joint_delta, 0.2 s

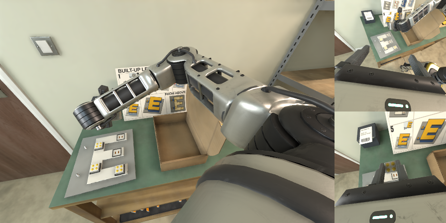R joints 91 27 -109 101 -140 89 114, 553 -167 169, 65 -40 -65, -52 -85 0, 31. L joints 58 49 -9 122 -77 97 -1, 381 171 420, 33 -70 -64, -91 -42 0, 110. Torso joints 463. Base. Head -44 40. Camera 101 -59 526, 55 -53 -65, -70 -72 0

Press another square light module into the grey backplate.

R444484469463447463532469
